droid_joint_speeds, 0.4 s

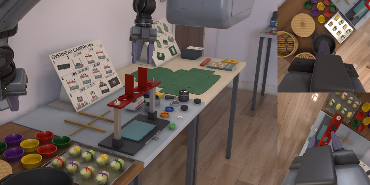R joints 86 51 -103 133 -63 -2 39, 299 -129 1115, -13 31 -94, 77 63 10, 48. L joints 40 100 -68 116 -34 16 55, 376 421 1118, 33 -46 -83, -81 -59 0, 0. Torso joints 620. Base. Camera -333 1011 1480, 46 -81 -35, -87 -49 0

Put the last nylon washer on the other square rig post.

[0.13, 0.55, -0.25, 0.01, -0.20, 0.17, -1.16, 0.49, 0.01, 0.02, 0.02, 0.01, -0.02, 0.01, 0.01, 1.00, -0.011, 0.000, 0.000, 0.000]
